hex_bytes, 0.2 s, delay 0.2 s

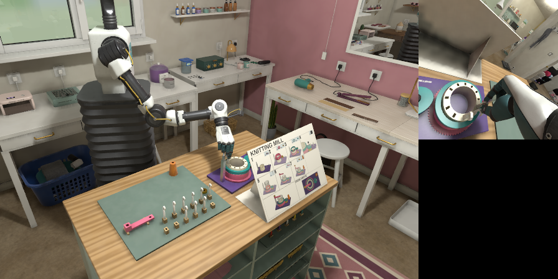R 104 745 1132, 2 100 -9, 25 -9 -97, 0, tips 15 36 124, 16 57 126, 6 45 63, -10 43 56, -22 42 51. Base. Camera 1672, 1 51 86, 100 -2 0

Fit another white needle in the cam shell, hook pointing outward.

8008077DA800800800EF97FF8117FF8007F48008017E983D8017F581E80B7EF81C800800800
